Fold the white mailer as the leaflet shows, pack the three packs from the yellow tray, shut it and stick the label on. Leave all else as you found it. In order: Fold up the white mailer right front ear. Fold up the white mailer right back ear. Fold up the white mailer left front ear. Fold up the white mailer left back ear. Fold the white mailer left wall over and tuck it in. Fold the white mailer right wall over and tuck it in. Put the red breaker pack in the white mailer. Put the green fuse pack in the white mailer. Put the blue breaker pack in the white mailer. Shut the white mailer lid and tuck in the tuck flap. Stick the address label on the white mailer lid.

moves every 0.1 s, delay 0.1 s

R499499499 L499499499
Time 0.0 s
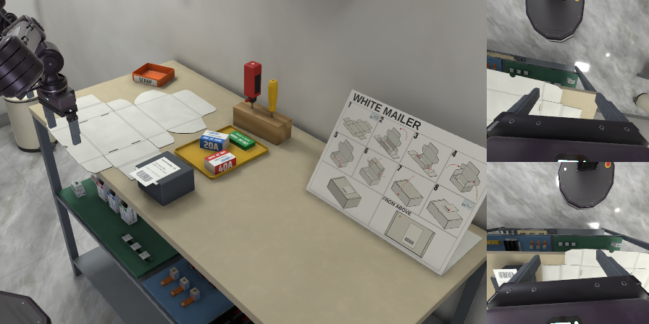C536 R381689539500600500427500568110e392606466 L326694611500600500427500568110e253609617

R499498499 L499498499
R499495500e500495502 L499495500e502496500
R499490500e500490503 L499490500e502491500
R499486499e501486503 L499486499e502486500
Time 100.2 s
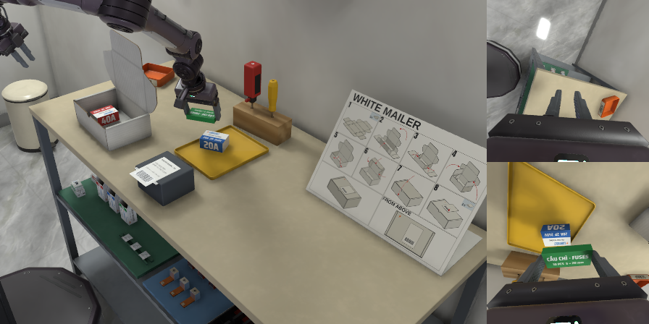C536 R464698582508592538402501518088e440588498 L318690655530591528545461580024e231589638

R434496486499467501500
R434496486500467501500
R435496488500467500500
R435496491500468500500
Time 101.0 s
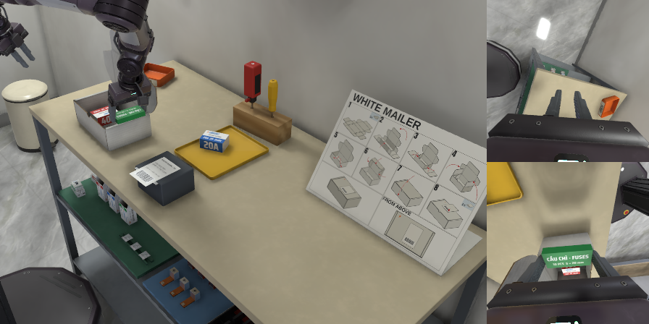C536 R413696581478593530420500440088e440587498 L318690655530591528545461580024e231589638

R465502551
R467502551
R472514541
R482534526
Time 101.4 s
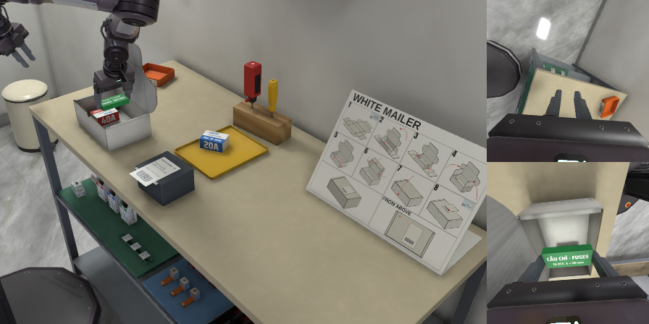C536 R397700605477593529421500438088e441595528 L318690656530591528545461581024e230589638

R492547512501500500508
R498547502e488524520
R501540498
R502530498
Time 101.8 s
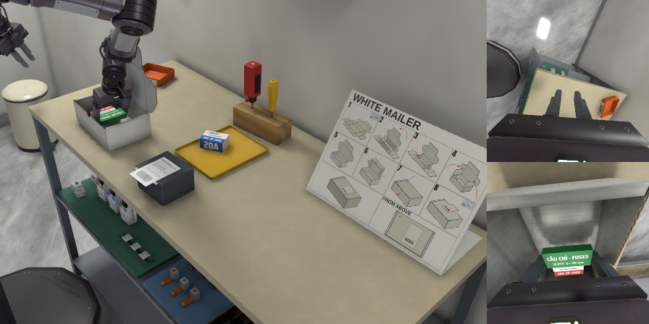C536 R394718609477593529421500438088e437604536 L318690656530591528545461580024e230588638

R501518497500500499512
R500507498
R501501499
hold
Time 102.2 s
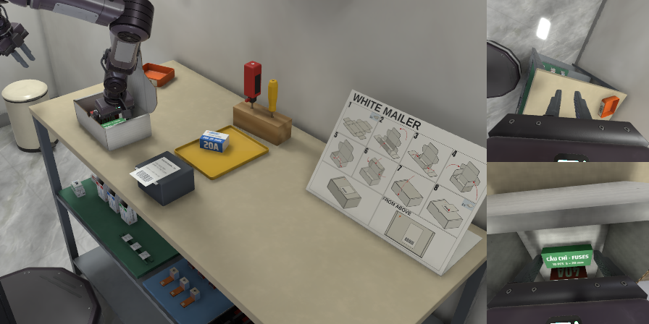C536 R394725609477593529421500438100e435609538 L318690656530591528545461580024e230588638

R500486499
R500462499
R503447495e514472483
R506447487e514470477
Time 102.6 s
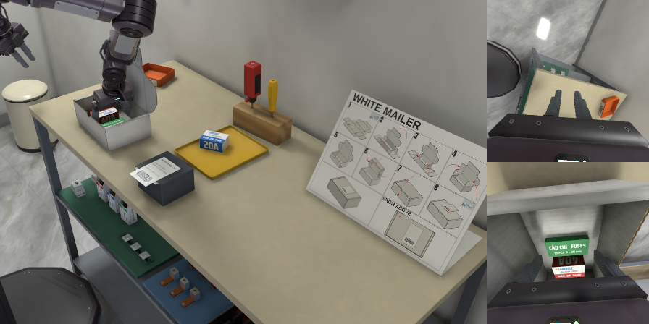C536 R395711608478593530421501438100e439601533 L318690656530591528545461581024e230588638

R513460475e512475466
R523478460e508481456
R529491451500500501500e504483450
R530495448
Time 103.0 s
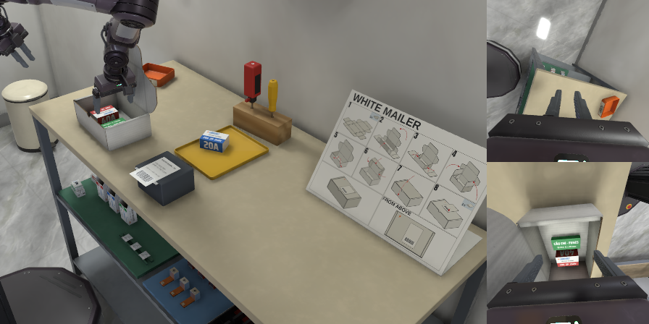C536 R402699596478593530421501438100e442594520 L318690656530591527545461580024e230589638

R532495451499502500496
R537496456498505500500
R544499468496510499500
R552503486493518499500
